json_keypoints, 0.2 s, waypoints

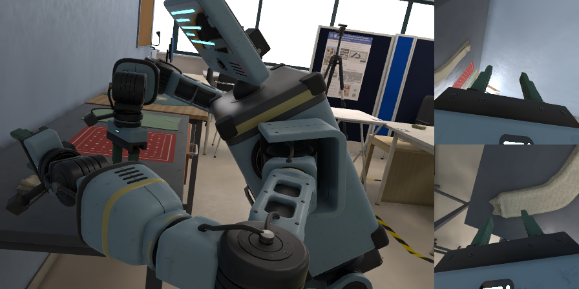R 430 60 285, 1 1 -100, 63 -78 -1, 60. L 587 224 378, 71 -70 -6, 30 22 93, 60. Base. Camera 298 889 618, -10 -96 -27, -99 7 13
{"right": {"points": [429.0, 58.7, 404.8, 404.4, 91.3, 285.0, 455.0, 29.0, 284.6]}, "left": {"points": [502.0, 308.3, 385.2, 599.0, 232.8, 414.6, 574.8, 215.0, 340.8]}, "base": [0.0, 0.0, 0.000]}

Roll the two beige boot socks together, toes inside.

{"right": {"points": [421.8, 69.2, 404.8, 397.7, 103.6, 285.4, 445.6, 39.2, 284.2]}, "left": {"points": [510.0, 313.4, 381.7, 607.6, 242.3, 419.3, 586.8, 219.5, 345.9]}, "base": [0.0, 0.1, 0.000]}
